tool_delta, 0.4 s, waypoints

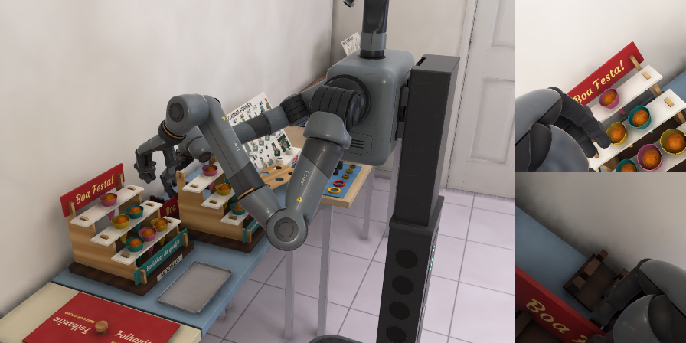R -274 778 1500, 19 98 -10, -88 21 42, 1, tips 17 37 123, 24 54 125, 6 54 124, -13 40 60. L -251 542 1146, -1 100 0, 91 0 -40, 34, tips 17 -21 124, 26 -71 125, 6 -72 124, -13 -40 66. Base. Camera 837, 0 42 91, 100 1 0

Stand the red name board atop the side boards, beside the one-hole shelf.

R500496485500500500499t503520492i499488495m500492496r500501497 L500500500500500500501t500500500i500500500m500500500r500500500
